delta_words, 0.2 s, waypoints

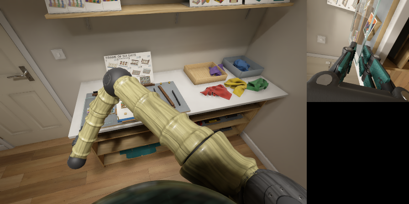R -442 743 505, -22 21 95, 5 98 -21, 18. Base. Head -24 44. Camera 1650, 0 70 72, 100 0 0

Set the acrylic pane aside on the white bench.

R right 1 down 9 away 5 tipnear 6 tipright 1 open 1 B500500500 E501500
